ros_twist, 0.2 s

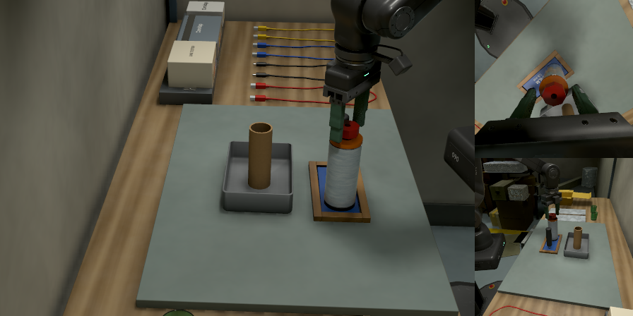R 483 56 188, 0 0 -100, 79 61 0, 66. Camera 913 1024 755, -20 -83 -52, -97 23 1

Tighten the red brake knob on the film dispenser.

twist: {linear: {x: 0.000, y: 0.000, z: 0.139}, angular: {x: 0.00, y: 0.00, z: 0.01}}
gripper: {position: 0.075}
